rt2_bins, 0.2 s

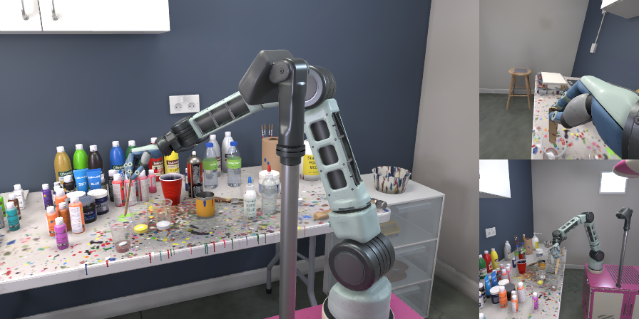R 658 470 994, -38 49 -79, 48 83 28, 0, tips 12 32 104, 17 42 105, 4 42 105, -10 38 102, -23 40 91. Camera -503 531 1358, 91 -32 -28, -33 -94 -1

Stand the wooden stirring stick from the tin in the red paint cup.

0 128 128 128 128 128 129 255 128 128 128 128 128 128 128 128 128 128 128 128 128 128 128
